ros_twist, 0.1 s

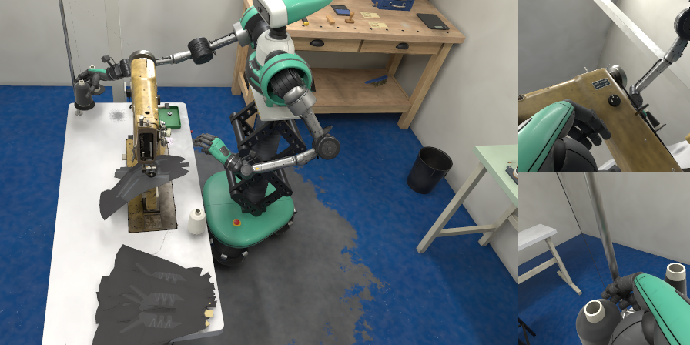R 795 -120 186, 65 40 -64, 53 -85 1, 82, tips 15 -2 125, 21 95 126, 4 95 125, -12 95 122, -28 96 106. L 327 225 167, 66 -59 -46, -34 30 -89, 35, tips 15 -22 124, 21 -72 125, 4 -72 125, -12 -73 122, -28 -75 109. Base. Camera 575 1511 1367, -26 -66 -71, -96 21 16

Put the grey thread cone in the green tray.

right_twist: {linear: {x: 0.000, y: 0.000, z: 0.000}, angular: {x: 0.00, y: 0.00, z: 0.00}}
right_gripper: {position: 0.074}
right_thumb: {thumb_x: 0.000, thumb_y: 0.000, thumb_z: 0.000}
right_index: {index_x: 0.000, index_y: 0.000, index_z: 0.000}
right_middle: {middle_x: 0.000, middle_y: 0.000, middle_z: 0.000}
right_ring: {ring_x: 0.000, ring_y: 0.000, ring_z: 0.000}
right_little: {little_x: 0.000, little_y: -0.010, little_z: 0.000}
left_twist: {linear: {x: 0.000, y: 0.000, z: 0.000}, angular: {x: 0.00, y: 0.00, z: 0.00}}
left_gripper: {position: 0.035}
left_thumb: {thumb_x: 0.000, thumb_y: 0.000, thumb_z: 0.000}
left_index: {index_x: 0.000, index_y: 0.000, index_z: 0.000}
left_middle: {middle_x: 0.000, middle_y: 0.000, middle_z: 0.000}
left_ring: {ring_x: 0.000, ring_y: 0.000, ring_z: 0.000}
left_little: {little_x: 0.000, little_y: 0.000, little_z: 0.000}
cmd_vel: {linear: {x: 0.000, y: 0.000}, angular: {z: 0.00}}
